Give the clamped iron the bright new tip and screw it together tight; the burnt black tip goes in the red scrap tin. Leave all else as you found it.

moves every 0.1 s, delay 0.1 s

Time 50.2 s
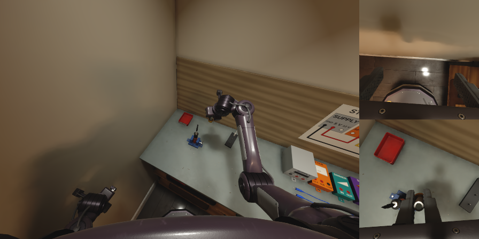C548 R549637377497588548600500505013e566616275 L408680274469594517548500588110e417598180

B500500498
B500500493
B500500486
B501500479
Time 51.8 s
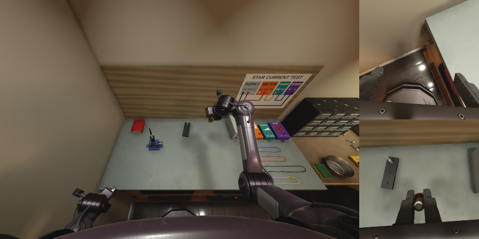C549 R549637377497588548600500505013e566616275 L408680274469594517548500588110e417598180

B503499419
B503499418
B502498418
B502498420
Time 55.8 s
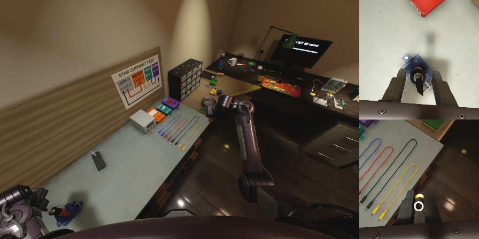C549 R549637377497588548600500505013e566616275 L353664264467594496486500599040e443624212

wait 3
L501499499
hold
hold
L501499499500500500460
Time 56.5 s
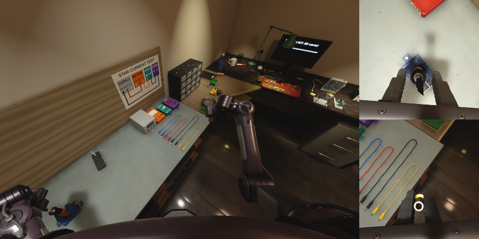C549 R549637377497588548600500505013e566616275 L353663264467594496486500599040e443624212

hold
hold
hold
hold
hold
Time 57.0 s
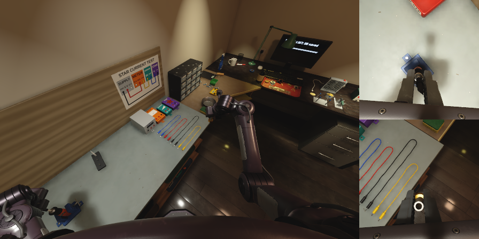C549 R549637377497588548600500505013e566616275 L353663264467594496486500599009e443624212

hold
L501498499
L501489499
L500480499
L497475499500501501500
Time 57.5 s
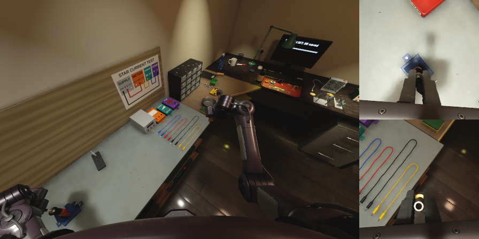C549 R549637377497588548600500505013e566616275 L353660264467594496486500599009e443625213

L490476498500503501500
L473485497500506503500
L460498496499510503500
L454507496500512504500
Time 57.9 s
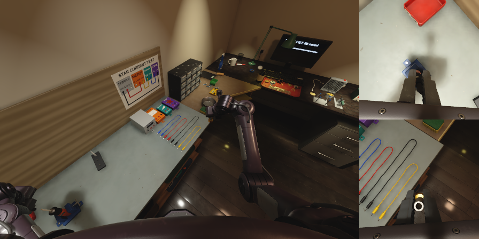C549 R549637377497588548600500505013e565616275 L345653263465594498493500600009e437626221

L454513496500512504500
L456520496500511504500
L458525496501511504500e473495503
L459528496501511504500e472493500
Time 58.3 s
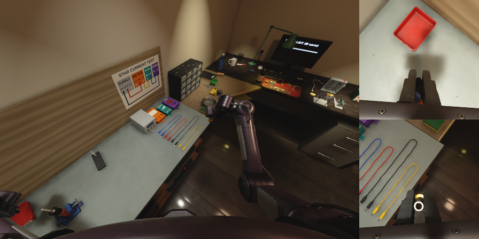C549 R549637377497588548600500505013e566616275 L325661262461592504511500599009e427625226

L460529496501511504500
L462529497501510504500
L466526497501509504500
L472521497501508503500
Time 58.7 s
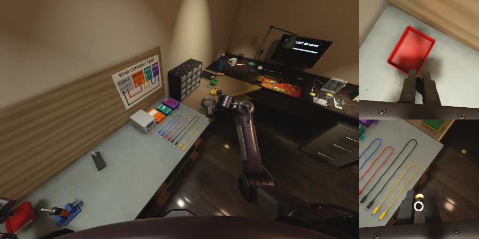C549 R549637377497588548600500505013e566616275 L308674262457590512527500596009e415620227

L479516497500506502500
L489508498500503501500
L498501498500501501500
L501499499
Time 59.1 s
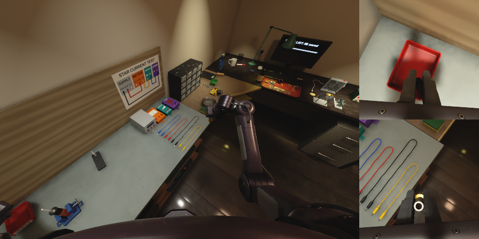C549 R550637377497588548600500505013e567616275 L300680261456589516534500594009e409618227

L502499499
hold
hold
L494510501502500504500
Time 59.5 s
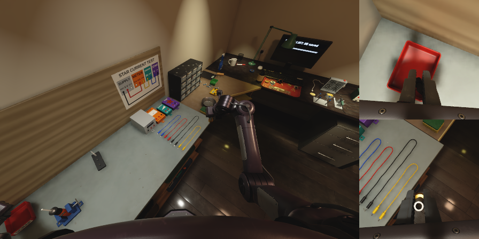C549 R550637377497588548600500505013e566616275 L300680261456588516534500594009e409618227

L487520503503500508500
L484526503503500510500
L484527504504500510500
L489525503503500509500
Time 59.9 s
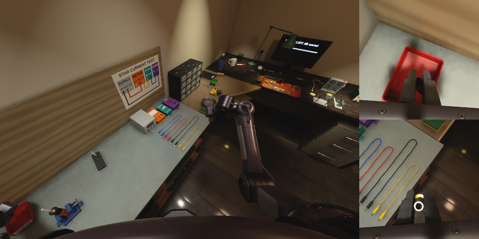C549 R549637377497588548600500505013e566616275 L294690263447582519534500594009e405615229

L493522501502499507500
L497518499501499504500
L499512499501500502500
L501506499
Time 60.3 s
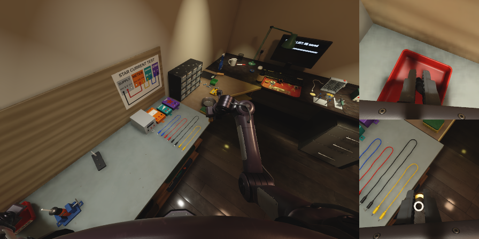C549 R550637377497588548600500505013e566616275 L291699263440577521533500594009e400612232

L501501499500500501500
hold
hold
hold
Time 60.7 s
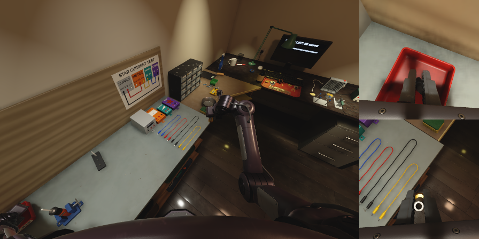C549 R550637377497588548600500505013e566616275 L291701264439576521533500594009e399612233

hold
L502499499500500500515
hold
hold
L501498499
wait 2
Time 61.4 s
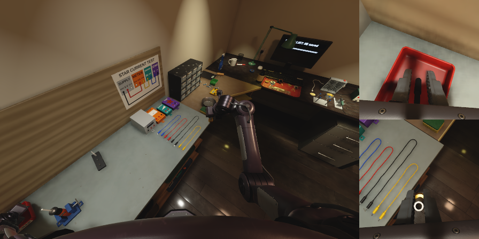C549 R550637377497588548600500505013e566616275 L291701263439576521533500594024e400612233

L503492499500500499500
L507481498499500496500
L512470497498500494500
L516460497498501493500
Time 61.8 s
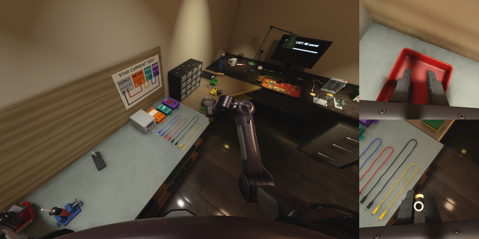C549 R550637377497588548600500505013e567616274 L293695263442579520533500594024e405616228

L520456503498502492500
L524458514498503493500
L527463525498504495500
L528467533498506496500
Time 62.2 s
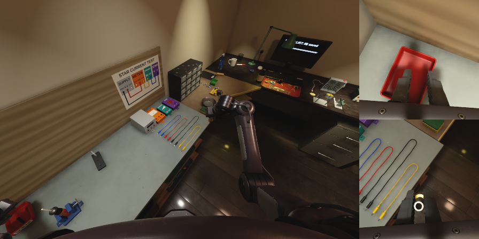C548 R549637377497588548600500505013e566616275 L302677267451585519537500593024e413620227

L528470536499507497500
L528471537500507497500
L530474537499507497500
L531480539499507497500
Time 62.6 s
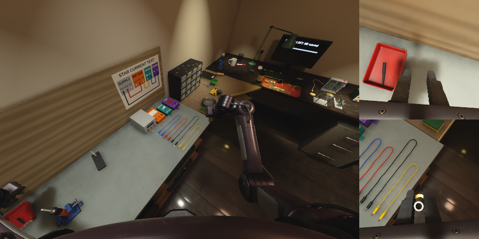C549 R549637377497588548600500505013e566616275 L314664282457588522546500589024e418622232

L532490541499507497500
L532501541499507497500
L532510541499507497500
L532515539498508497500
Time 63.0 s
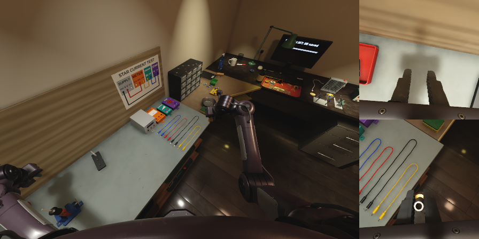C549 R549637377497588548600500505013e566616274 L327662300463590524555500584024e420623237

L532517538498508498500
L532517539499507498500
L532517539499507497500
L531517539498507498500
